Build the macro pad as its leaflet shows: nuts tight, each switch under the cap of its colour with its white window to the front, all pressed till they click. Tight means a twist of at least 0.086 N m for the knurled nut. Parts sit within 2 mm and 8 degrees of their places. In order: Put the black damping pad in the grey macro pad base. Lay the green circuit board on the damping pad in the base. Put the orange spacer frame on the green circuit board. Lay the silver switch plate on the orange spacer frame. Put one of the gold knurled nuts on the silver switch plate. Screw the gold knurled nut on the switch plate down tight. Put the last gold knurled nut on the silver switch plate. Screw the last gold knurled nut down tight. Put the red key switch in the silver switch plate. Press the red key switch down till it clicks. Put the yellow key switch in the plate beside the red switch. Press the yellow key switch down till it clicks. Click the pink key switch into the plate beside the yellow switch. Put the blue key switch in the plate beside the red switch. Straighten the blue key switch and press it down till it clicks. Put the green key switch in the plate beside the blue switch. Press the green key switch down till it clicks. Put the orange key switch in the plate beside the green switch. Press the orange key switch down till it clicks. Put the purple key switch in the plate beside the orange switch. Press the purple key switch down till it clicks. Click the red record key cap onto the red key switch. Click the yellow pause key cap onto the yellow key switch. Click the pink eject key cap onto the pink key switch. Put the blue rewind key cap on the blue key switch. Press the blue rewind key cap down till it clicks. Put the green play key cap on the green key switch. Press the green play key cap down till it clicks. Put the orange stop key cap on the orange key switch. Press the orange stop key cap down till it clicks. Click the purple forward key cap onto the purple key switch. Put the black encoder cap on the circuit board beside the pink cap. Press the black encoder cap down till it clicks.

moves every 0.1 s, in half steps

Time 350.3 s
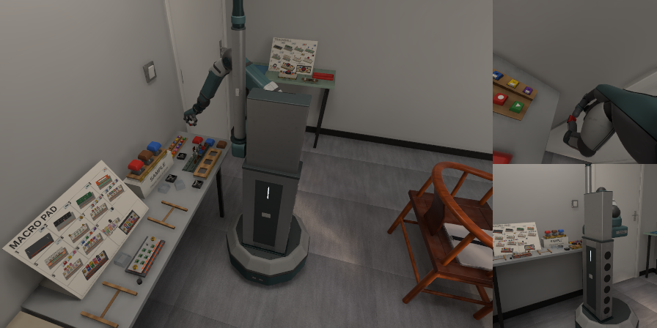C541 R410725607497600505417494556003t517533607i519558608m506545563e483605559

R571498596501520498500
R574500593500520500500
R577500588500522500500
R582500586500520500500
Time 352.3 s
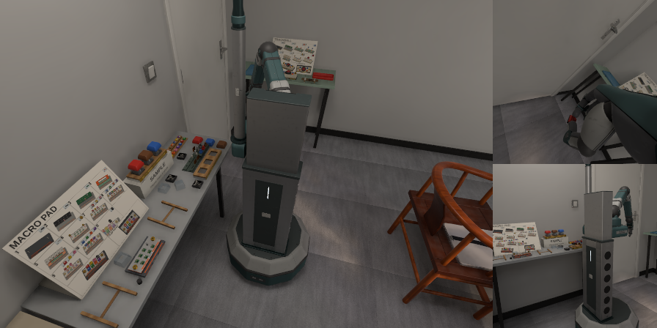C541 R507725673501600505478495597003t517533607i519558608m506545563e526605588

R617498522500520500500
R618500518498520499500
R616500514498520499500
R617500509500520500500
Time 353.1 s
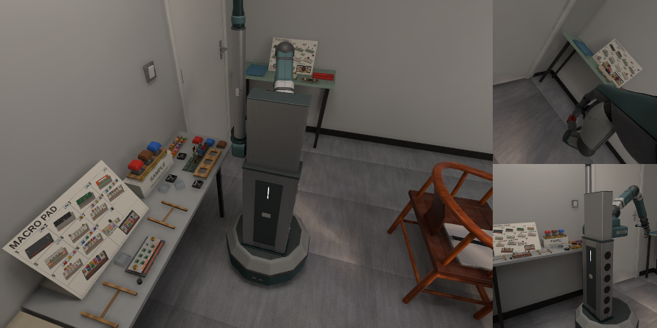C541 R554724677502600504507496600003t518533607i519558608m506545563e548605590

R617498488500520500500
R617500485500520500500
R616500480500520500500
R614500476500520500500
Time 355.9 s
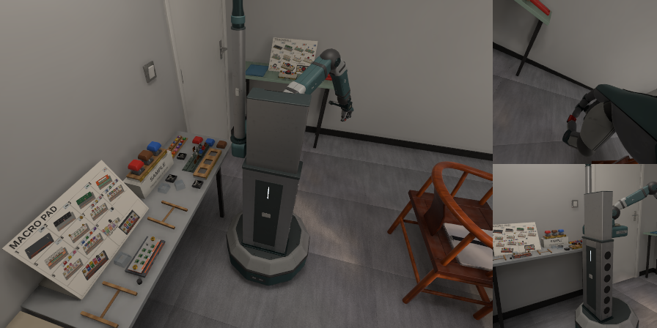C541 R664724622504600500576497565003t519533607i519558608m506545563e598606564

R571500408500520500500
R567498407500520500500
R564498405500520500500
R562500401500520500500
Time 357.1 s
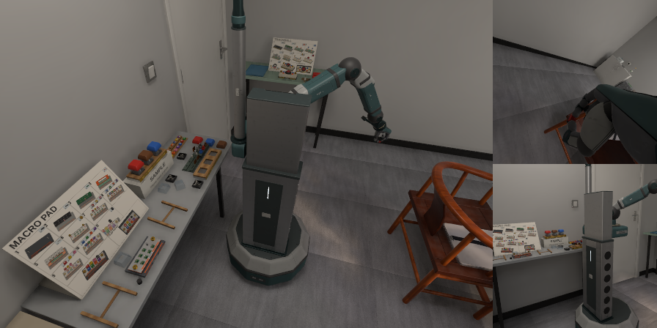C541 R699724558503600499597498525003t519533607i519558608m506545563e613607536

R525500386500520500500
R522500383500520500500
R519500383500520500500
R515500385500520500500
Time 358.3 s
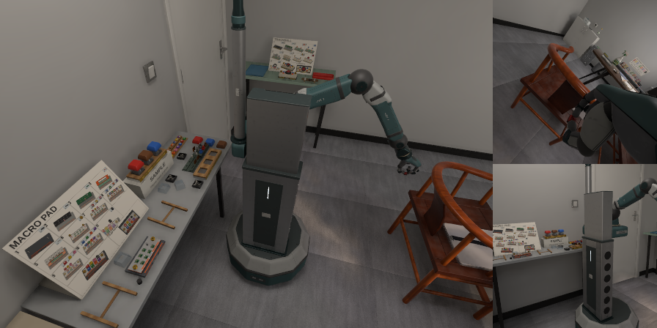C541 R703724489501600498598499482003t519533607i519558608m506545563e614608504

R497500417500514500500
R496498439500510500500
R499498467
R499500486498502499500
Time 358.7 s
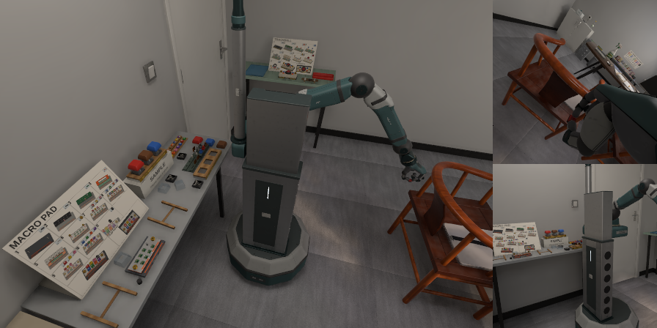C541 R703724478501600498597499477003t519533607i519558608m506545563e614609499

hold
hold
hold
B501500499
B501500496
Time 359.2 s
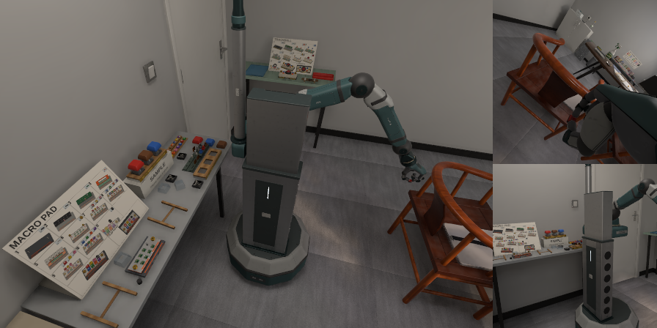C541 R703724478501600498597498476003t519533607i519558608m506545563e614609498

B500500491
B500500485
B500500479
B500500474
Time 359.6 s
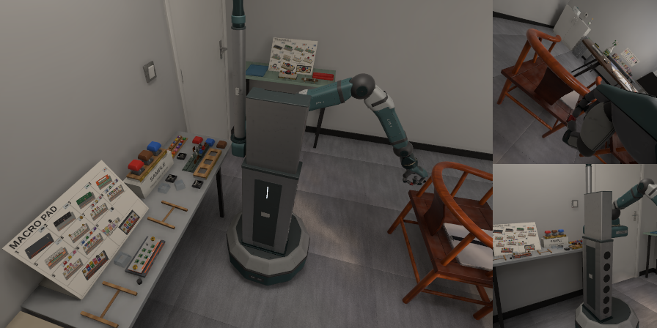C541 R702724472501600498596498473003t519533607i519558608m506545563e614609496

B500500469
B500500464
R498500499 B500500459
B500500455
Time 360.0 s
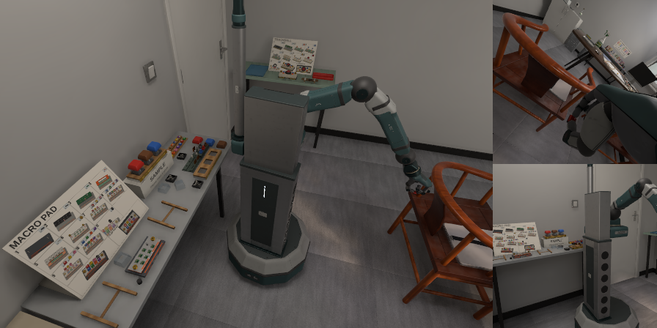C541 R698724455501600498593498463003t519533607i519558608m506545563e612609488

B500500451
R500498500 B500500446
B500500441
B500500438
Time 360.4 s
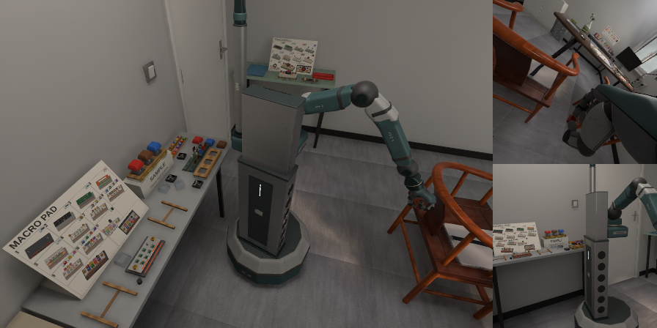C541 R689724431501600497586498449003t519533607i519558608m506545563e609609477

B500500434
B500500430
R498500499 B500500427
B500500424
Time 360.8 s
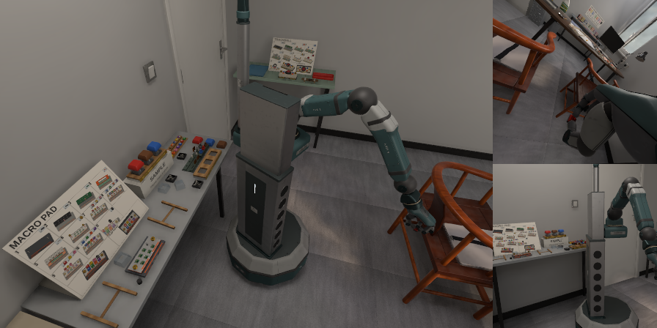C541 R671724403500600497574498433003t519533607i519558608m506545563e602609463

B500500422
B500500418
B500500416
B500500414
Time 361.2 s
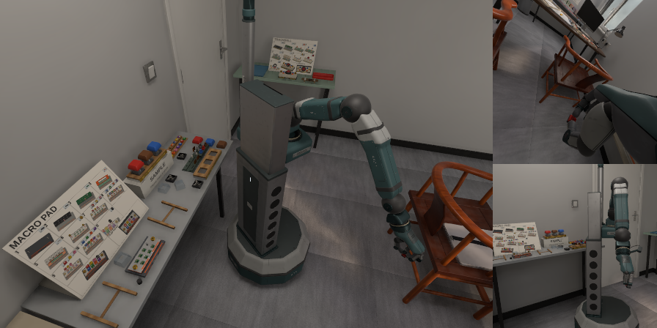C541 R644724375499600497557498418003t519533607i519558608m506545563e591609449

B500500413
R498500499 B500500411
B500500410
B500500409
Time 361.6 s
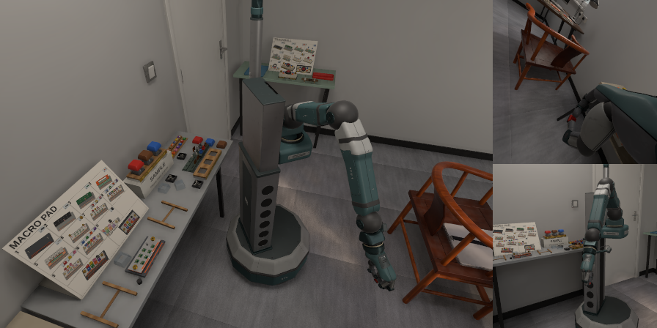C541 R613724354499600498537498407003t519533607i519558608m506545563e576609437

B500500408
B500500409
B500500409
B500500408
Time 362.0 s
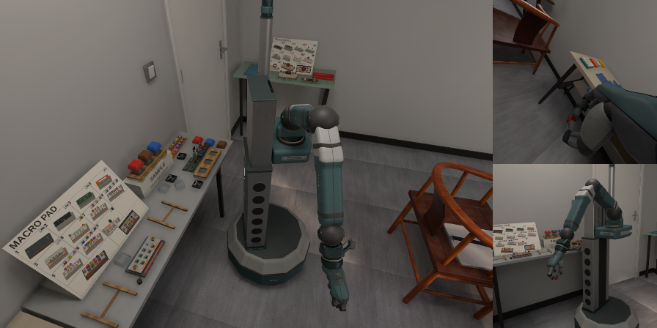C541 R566724339498600498509498400003t519533607i519558608m506545563e557609430

B500500409
B500500410
B500500413
B500500415
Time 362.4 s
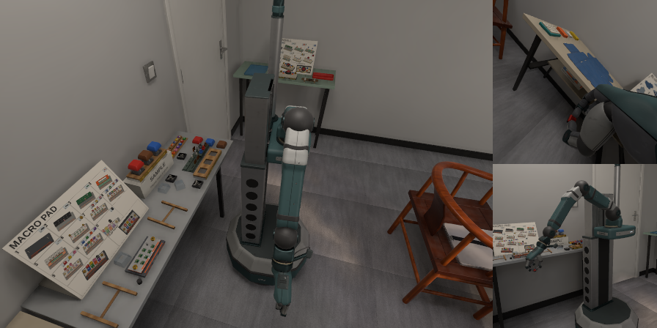C541 R523724337498600499483498401003t519533607i519558608m506545563e538609427

B500500416
R500500500 B500500418
B500500420
B500500423
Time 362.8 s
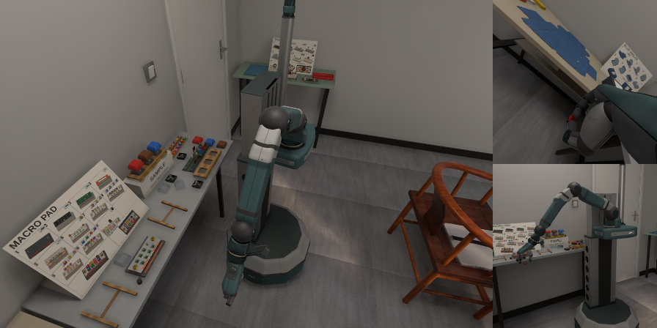C541 R489724344498600499463498407003t519533607i519558608m506545563e520609429

B500500427
B500500430
B500500433
B500500436
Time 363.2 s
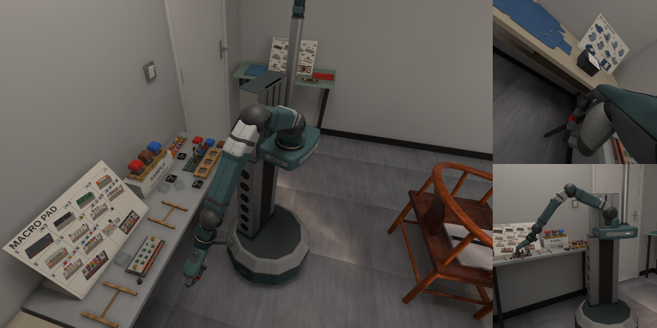C541 R453724359497600500442498418003t519533607i519558608m506545563e505609434

B500500441
R501500498 B500500445
B500500450
B500500454
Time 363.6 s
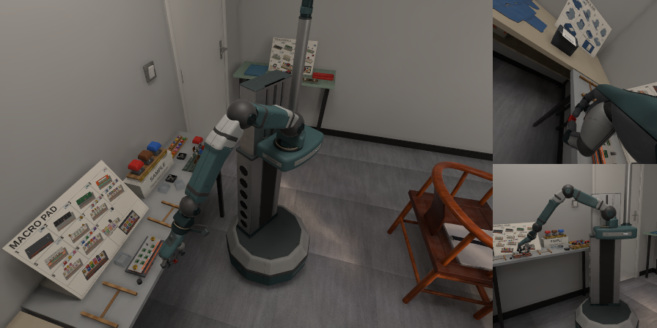C541 R431724374497600500430498429003t519533607i519558608m506545563e494609441

B500500459
B500500463
R502498501 B500500468
B500500473
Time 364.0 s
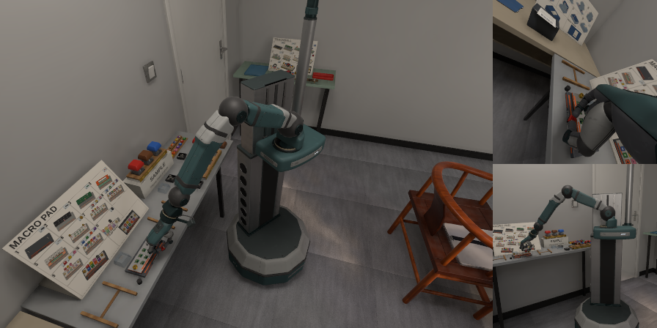C541 R419724386497600500423498436003t519533607i519558608m506545563e488609446

B500500479
R501500498 B500500484
B500500489
B500500494
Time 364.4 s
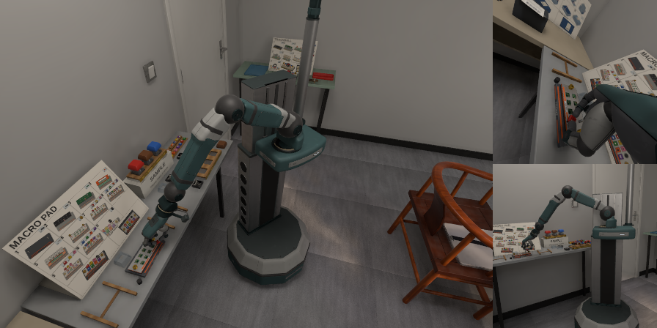C541 R412724393497600500420498441003t519533607i519558608m506545563e485609448

B502500497
B507500495
B514500489
B522500483
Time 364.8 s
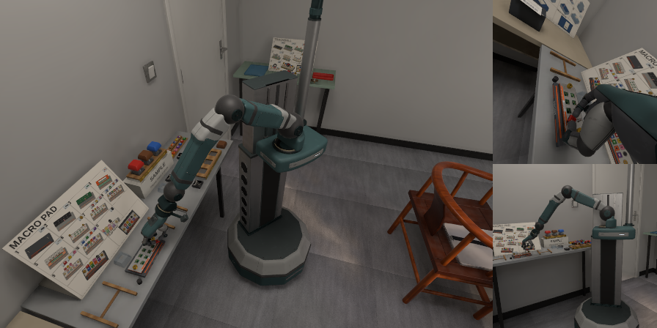C541 R412724393498600500418498442003t519533607i519558608m506545563e486609447

B529500477
R500500500 B536499472
B542499466
B548499462
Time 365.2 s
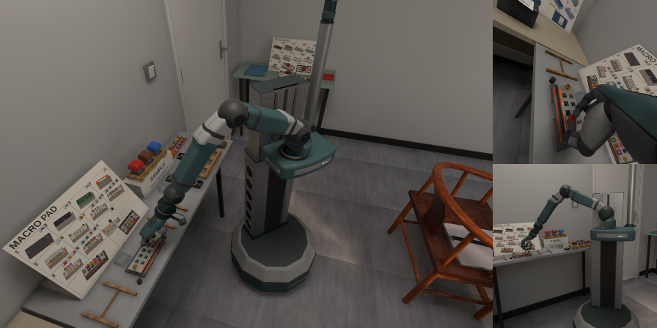C541 R411724392497600501415498448003t519533607i519558608m506545563e489609439

B553498458
R500500500 B559498453
B563497450
B568497447
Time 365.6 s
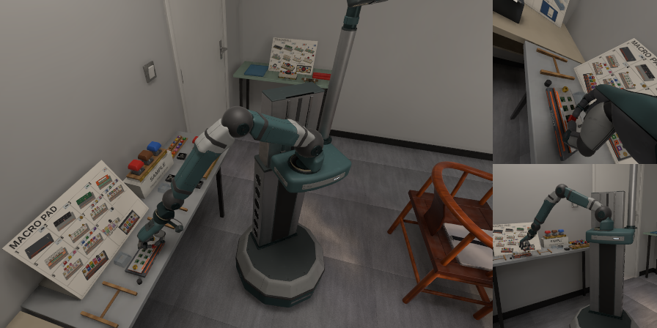C541 R410724388498600501408498460003t519533607i519558608m506545563e493609425

B570496445
R499500502 B573496444
B575496442
B576496442
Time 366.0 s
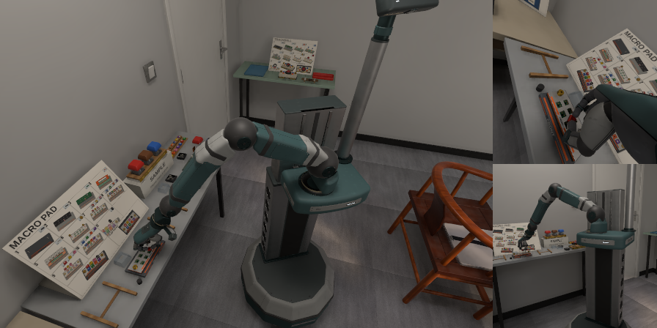C541 R407724385498600501404498474003t519533607i519558608m506545563e495609408

B576496441
B575496441
B574496442
B573496443
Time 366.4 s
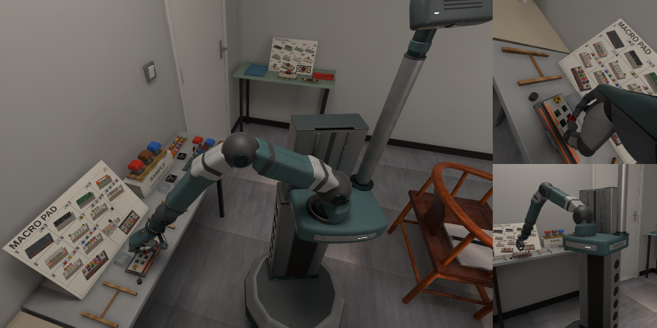C541 R404724381498600502400498493003t519533607i519558608m506545563e495609389

B571496445
B567496448
B564497451
B559497456
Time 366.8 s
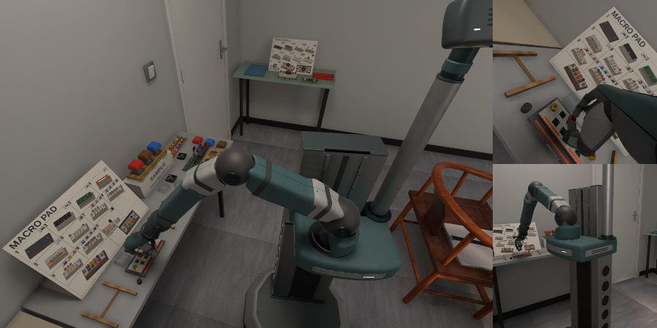C541 R401724380498600502400498507003t519533607i519558608m506545563e491609373

R500500500 B554497459
B548498463
R500500500 B542498469
B536499473
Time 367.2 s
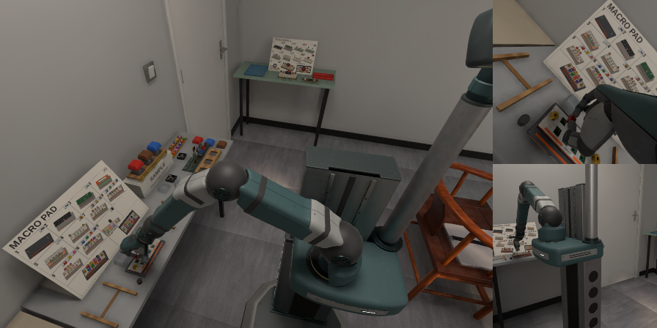C541 R398724377499600502402498519003t519533607i519558608m506545563e487609361

B529499478
R500500500 B522499484
B514499488
R500500500 B507499494
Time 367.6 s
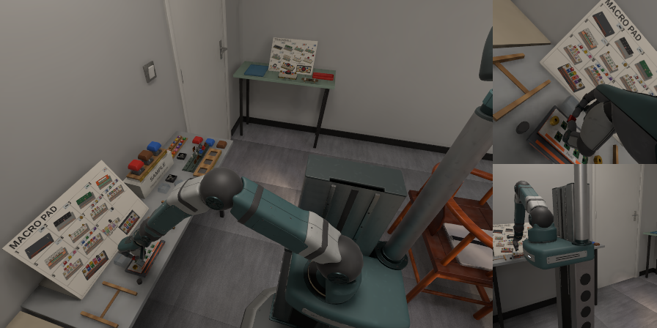C541 R396724376499600502403498524003t519533607i519558608m506545563e485609355

hold
hold
R500510503 B500500500
R498520506501498498500
